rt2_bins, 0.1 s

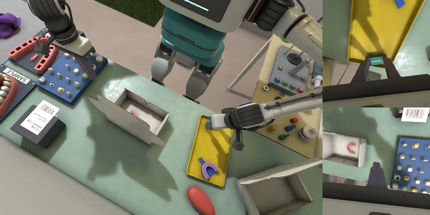R 480 -217 970, 1 20 -98, -2 -98 -20, 0. L 360 276 843, -17 -12 -98, 57 -82 0, 42. Camera 705 143 1541, -39 -13 -91, -49 87 9

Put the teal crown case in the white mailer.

0 128 128 128 128 128 128 255 128 128 137 128 128 128 177
